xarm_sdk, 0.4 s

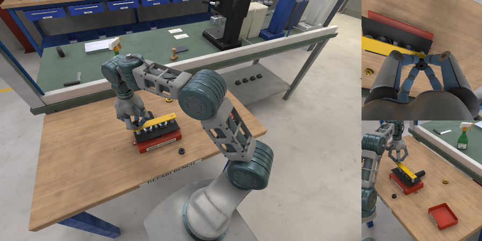R 492 83 146, 0 0 -100, 53 85 0, 24, tips 0 -21 156, 20 0 157, 0 21 157, -22 0 156. Base. Camera 8 126 688, 56 -31 -76, -48 -88 0
arm.set_servo_cartesian([491.7, 83.5, 145.6, 180.0, -0.1, 148.2])
arm.set_gripper_position(125)
arm.move_thumb(0.0, -21.2, 155.8)
arm.move_index(20.4, 0.0, 157.0)
arm.move_middle(0.0, 21.4, 157.0)
arm.move_ring(-22.1, 0.0, 156.3)
base.move(0.0, 0.0, 0.0)

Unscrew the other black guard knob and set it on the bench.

arm.set_servo_cartesian([454.3, 84.5, 166.0, 180.0, -0.1, 147.2])
arm.set_gripper_position(43)
arm.move_thumb(0.0, -2.8, 145.6)
arm.move_index(-11.8, 0.0, 135.9)
arm.move_middle(0.0, -11.7, 135.9)
arm.move_ring(8.2, 0.0, 137.2)
base.move(0.1, 0.0, 0.0)
